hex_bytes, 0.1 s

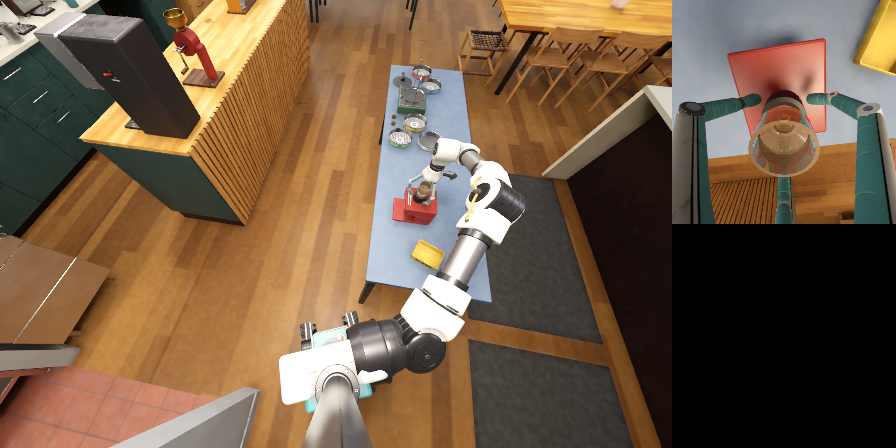R 403 924 639, 0 100 0, -75 0 -67, 72, tips 0 -42 199, 37 21 200, -37 21 199. Base. Camera 1086, 0 89 46, 100 1 0

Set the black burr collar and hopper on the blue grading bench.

8057FF8017FB803A85961800800800800800800800800800800800800
